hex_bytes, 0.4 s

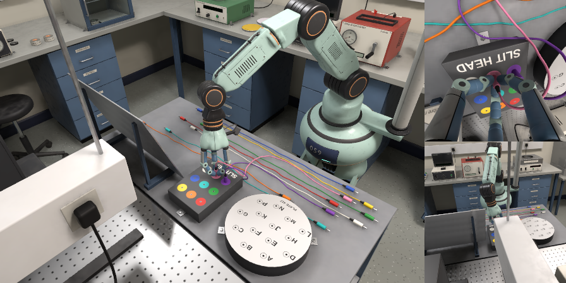R -17 702 716, 2 97 -26, 8 -26 -96, 5, tips 0 -10 145, 9 6 146, -8 6 146. Base. Camera 766, -3 63 78, 100 4 0

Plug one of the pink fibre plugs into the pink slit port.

7FF80D7C4800800800D028007FF80D800800800800800800800800800
